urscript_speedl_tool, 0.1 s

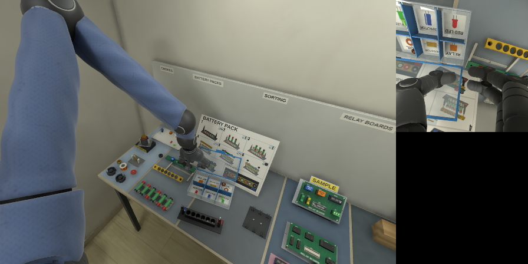R -7 733 597, 13 95 27, -95 4 30, 21, tips 0 -22 159, 15 20 161, -15 21 160. Base. Camera 845, 1 65 76, 100 -1 0

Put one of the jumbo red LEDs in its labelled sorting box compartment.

speedl(in_tool([-0.112, 0.250, 0.028, -0.13, -0.02, -0.07]), a=5)
rq_move(221)
set_thumb([0.000, 0.000, 0.000])
set_index([0.000, 0.000, 0.000])
set_middle([0.000, 0.000, 0.000])
set_base([0.000, 0.000, 0.00])
